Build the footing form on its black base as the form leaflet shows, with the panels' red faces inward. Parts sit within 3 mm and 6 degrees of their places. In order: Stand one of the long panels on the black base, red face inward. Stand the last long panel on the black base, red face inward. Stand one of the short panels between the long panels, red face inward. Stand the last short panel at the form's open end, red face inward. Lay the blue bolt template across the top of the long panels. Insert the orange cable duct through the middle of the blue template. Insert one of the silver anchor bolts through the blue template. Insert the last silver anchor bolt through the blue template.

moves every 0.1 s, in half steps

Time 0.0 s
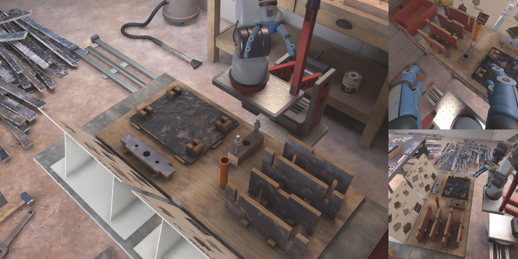C547 R560700518503579439401508506126t518426647i518574647m482574647r482426647e547652650

hold
R501502493500498500500t500504500i500496500m500496500r500504500
R502506484500496500500t500507500i500493500m500493500r500507500
R507514465498490501500t500510500i500490500m500490500r500510500
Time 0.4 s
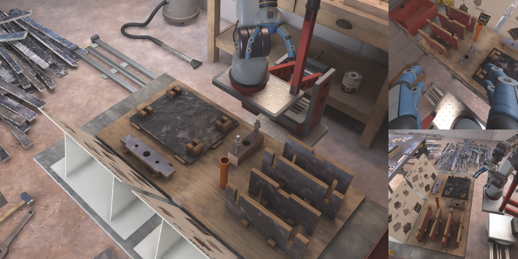C547 R560700516504579439400508504120t518432647i518568647m482568647r482432647e549651649

R509522444498482501500t500510500i500490500m500490500r500510500
R511528424496476502500t500509500i500490500m500490500r500510500
R513532412496474502500t500506500i500490500m500490500r500510500
R513534408494474502500t500505500i500489500m500489500r500511500
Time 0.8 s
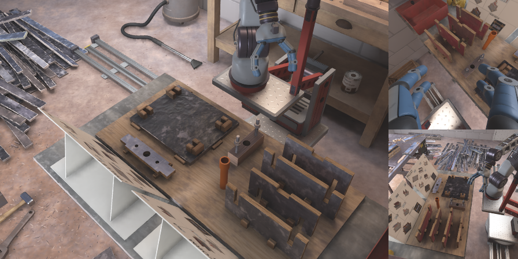C547 R563706500513578439401507488097t518443647i518555647m482555647r482445647e556640634

R514534409494474502500t500505500i500489500m500489500r500511500
R514530414494474502500t500507500i500489500m500489500r500511500
R512530415496474502500t500508500i500489500m500489500r500511500
R514532414496474502500t500508500i500489500m500489500r500511500
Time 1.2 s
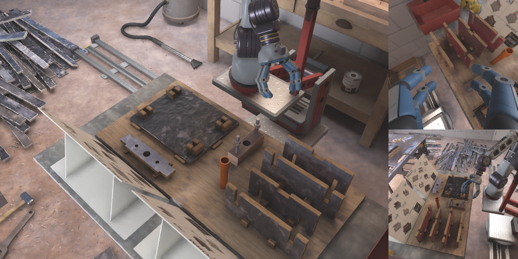C547 R566713482523577440405505470075t518451647i518542647m482542647r482458647e557630610

R513532412494474500500t500508500i500489500m500489500r500511500
R516532409494472500500t500508500i500488500m500488500r500511500
R513534403494470500500t500508500i500495500m500495500r500505500
R516538398494470500500t500509500i500495500m500495500r500506500
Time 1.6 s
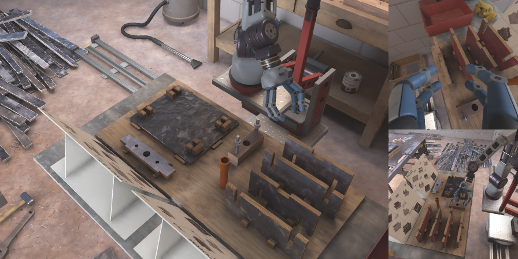C547 R570720463534575443413503452054t518461647i518531647m482531647r482468647e556626584

R516538398494470500500t500510500i500497500m500497500
R516542400494470500500t500501499i500497499m500497499r500503499
R517544402496470500500t500510498i500484496m500484496r500516496
R517548411496474500500t500503500i500499500m500499500r500501500
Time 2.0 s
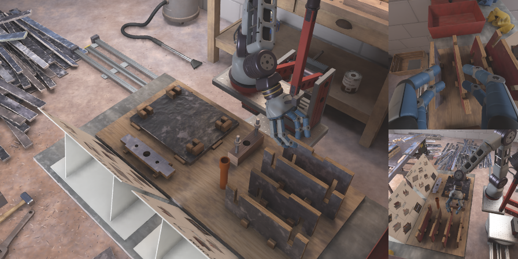C547 R573728443545573449424501435036t518471646i518522645m482522645r482478645e553628556

R516550424496480500500t500504501
R512546447496486500500t500500501
R509536470497492499500
R506520489
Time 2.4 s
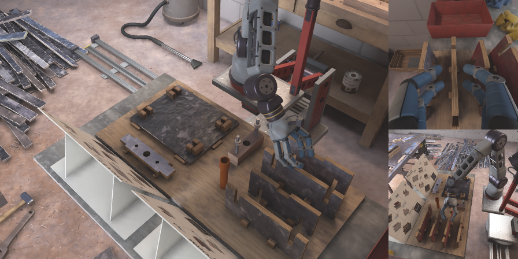C547 R576737433550572452431500428040t518472647i518527647m482527647r482473647e552634539

Rr500499500
hold
hold
R500508500t500503500i500497500m500497500r500503500
R501520497t500506500i500494500m500494500r500506500
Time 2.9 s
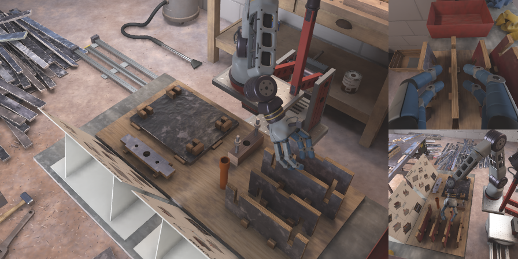C547 R576738433550572452430500428039t518472647i518527647m482527647r482473647e552634538

R504540494
R507554491t500506500i500494500m500494500r500506500
R508560488t500506500i500494500m500494500r500506500
R509556490t500506500i500494500m500494500r500506500
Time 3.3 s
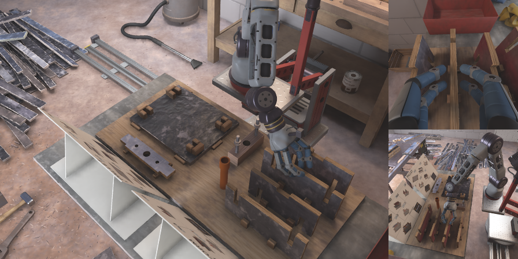C547 R578747432550572452430500428024t518480647i518520647m482520647r482480647e551638531

R508544492t500506500i500494500m500494500r500506500
R507528495t500506500i500494500m500494500r500506500
R504514498t500506500i500494500m500494500r500506500
Rt500501500i500499500m500499500r500506500
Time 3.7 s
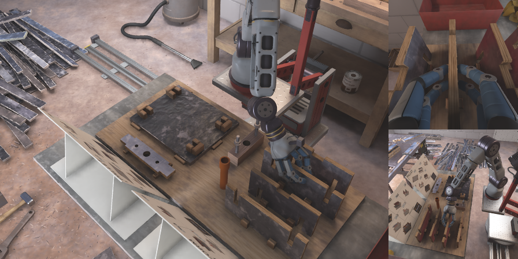C547 R579754430550572452430500428012t518486647i518515647m482515647r482486647e552641526

Rt500507497i500490496m500490496r500510496
Rt500520490i500471485m500472485r500527485
Rt500531481i500458471m500457471r500540471
Rt500533479i500455466m500455466r500543467
Rt500532479i500455467m500455467r500542468
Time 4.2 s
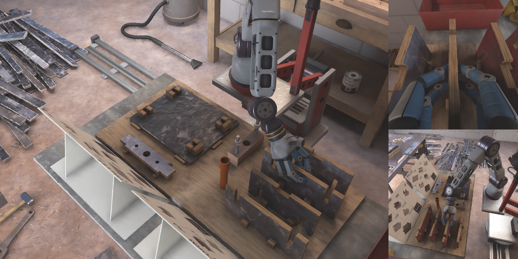C547 R579754430550572452430500428008t518489646i518513646m482513646r482489646e552641526

Rt500531480r500542469
hold
R500492500
R500478500
R500454500
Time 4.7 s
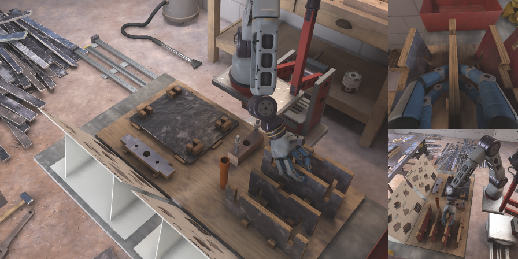C547 R579752430550572452430500428008t518489646i518513646m482513646r482489646e552640527

R498426501500498500500
R494402507500492500500
R483390516500484500500
R469396530500470500500
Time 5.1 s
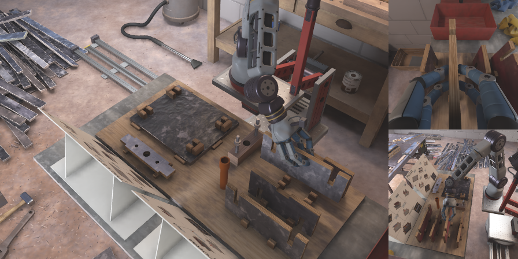C547 R577732433553572455436500423008t518489646i518513646m482513646r482489646e551635537

R457410546500454500500
R449428558500442500500
R444448563502436499500
R442466563502434499500
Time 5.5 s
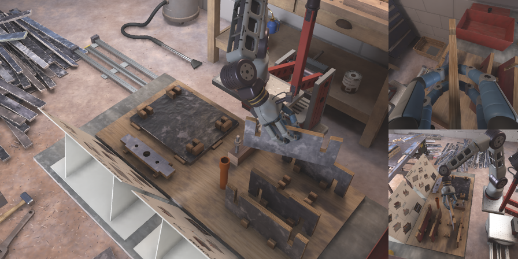C547 R567719445566573480471500404008t518489646i518513646m482513646r482489646e546633542

R442480563500434500500
R443488565500434500500
R445494565500434500500
R445500565500434500500
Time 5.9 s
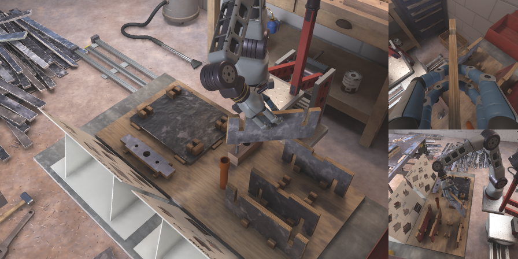C547 R555717459567573510515500401008t518489646i518513646m482513646r482489646e541636537

R445502565500434500500
R447504566500434500500
R447504566500434500500
R447504566500434500500
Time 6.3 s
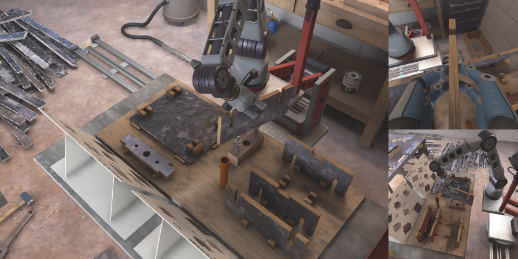C547 R544717473556574538556500417008t518489646i518513646m482513646r482489646e539638533

R447504566502434499500
R450504567500434500500
R450504567500432500500
R450504567500432500500
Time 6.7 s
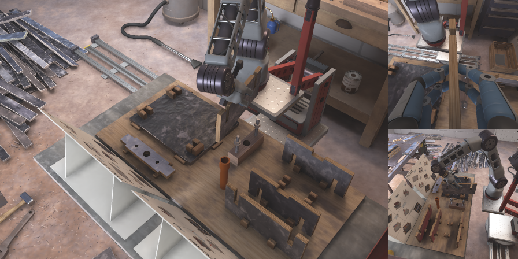C547 R532718487533574558587500451008t518489646i518513646m482513646r482489646e539638534

R450504567500434500500
R451504568500434500500
R451504570499434498500
R449506569499432498500
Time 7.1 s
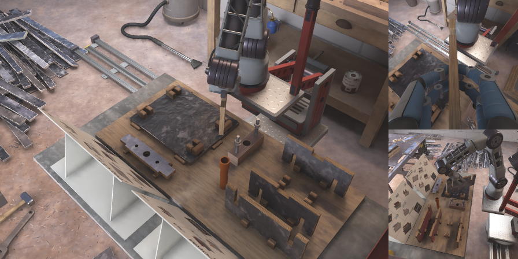C547 R521719501505575566600500493008t518489646i518513646m482513646r482489646e543634541

R450506571499432498500
R451510570500434500500
R451514570500434500500
R450524571499434498500
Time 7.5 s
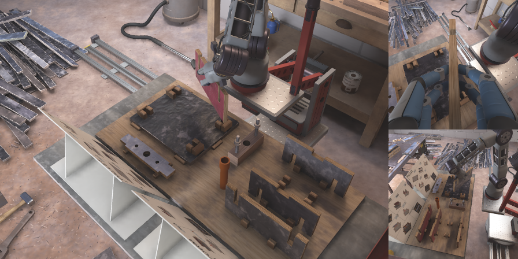C547 R510721515475575561593501537008t518489646i518513646m482513646r482489646e548629554

R450534573499432498500
R456548566499440498500
R466566553499452498500
R478570535499468498500
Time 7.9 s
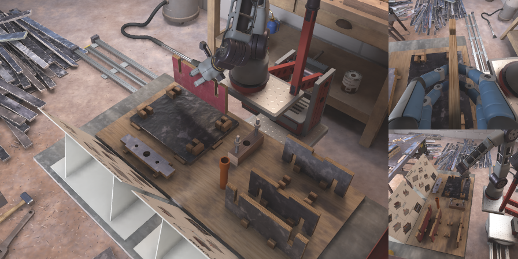C547 R500732527455576547573500569008t518489646i518513646m482513646r482489646e551626568

R490554517
R500532504500494500500
hold
hold
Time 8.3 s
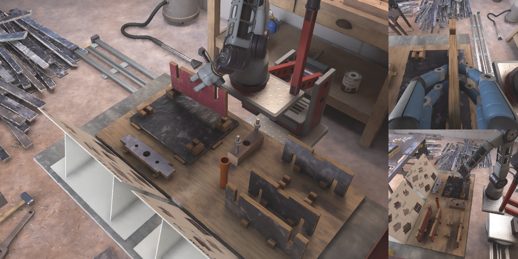C547 R500738528453575545569500572008t518489646i518513646m482513646r482489646e551627566

hold
R499510498501500497500
R497522497501502497500
R497528497501502497500
R497524499
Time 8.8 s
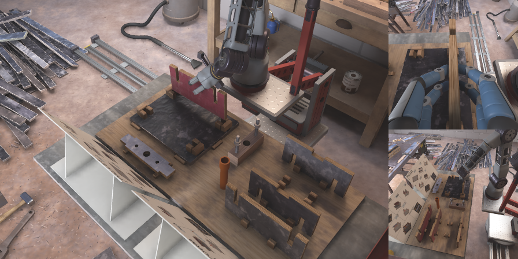C547 R499742527454576546570499571008t518489646i518513646m482513646r482489646e549627562

R495516504
R490508508
R494506507501500502500
R500508500503500503500
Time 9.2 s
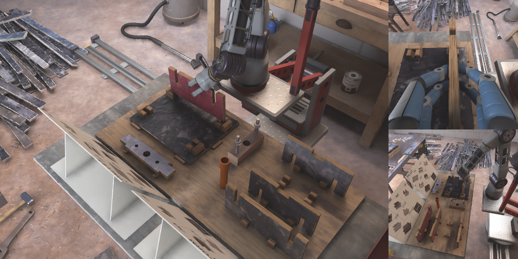C547 R498744528454576546570499571008t518489646i518513646m482513646r482489646e548628560

R505514496504500505500
R505518496505500507500
R507520495
R505520496503500501500
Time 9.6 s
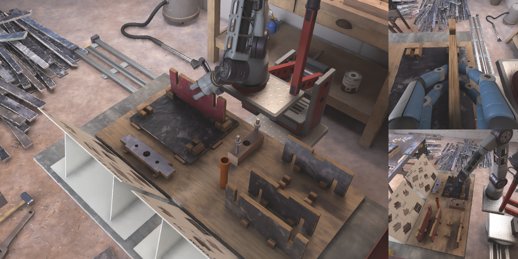C547 R499748527451573548570499571008t518489646i518513646m482513646r482489646e547629555

R503514497
R501510497
hold
R500502500
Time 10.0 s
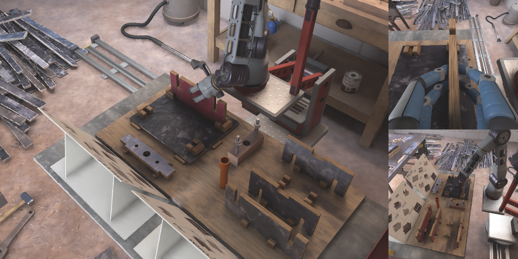C547 R499750527452573549570499571008t518489646i518513646m482513646r482489646e546630552

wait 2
Rt500516492i500474487m500474487r500524488
Rt499500500i500499500m500499500r500501500
Rt500499500i500501500m500501500r500499500
hold
Rt500500499m500500499
Rt500500499i500500499r500500499
Rt500496500i500503500m500503500r500497500
Rt500496500i500503500m500503500r500496500
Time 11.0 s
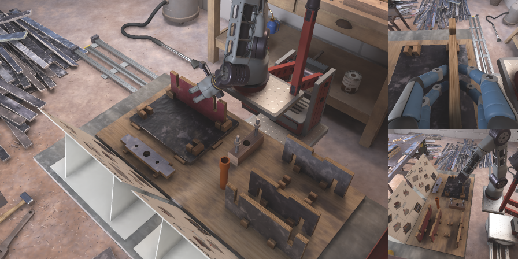C547 R499750527452573549570499571015t518486646i518516647m482516646r482486646e547630552

Rt500497500r500497500
Rt500499500r500498500
hold
Rt500499501r500499500
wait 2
R500488500t500496500i500503500m500503500r500496500
